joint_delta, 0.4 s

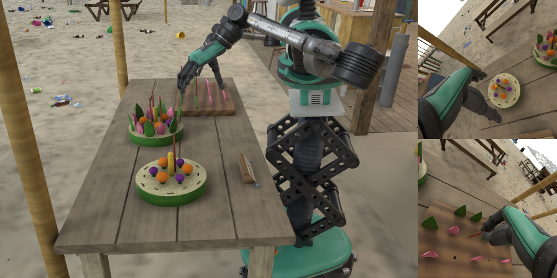R joints 50 66 -44 121 49 -76 49, 502 -250 124, 0 0 -100, 100 -3 0, 0, tips 15 40 124, 24 51 125, 6 50 125, -10 40 64, -21 40 57. L joints 83 113 -51 136 86 -79 47, 349 400 281, -1 0 -100, -94 -34 0, 96, tips 15 12 123, 21 -106 124, 4 -106 125, -13 -107 122, -28 -104 102. Torso joints 258. Base. Camera 159 1373 612, 15 -88 -45, -99 -17 0

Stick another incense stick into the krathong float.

R567482535500562421470501t500503499i499498499m500499500r500500500l500500500 B500500500
